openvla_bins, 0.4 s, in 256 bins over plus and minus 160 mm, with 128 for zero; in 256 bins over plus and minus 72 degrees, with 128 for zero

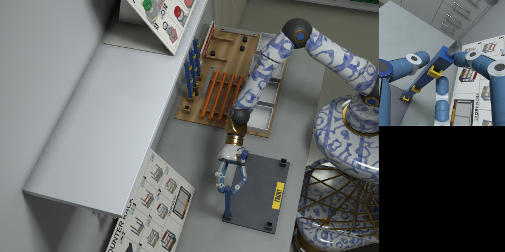R 120 209 1591, -18 97 -13, -97 -16 19, 33, tips 0 -26 146, 21 12 146, -20 12 147. Base. Camera 1684, -8 -54 -84

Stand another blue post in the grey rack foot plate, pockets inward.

130 82 111 130 130 131 67 128 127 128 130 129 128 127 129 128 128 128 128
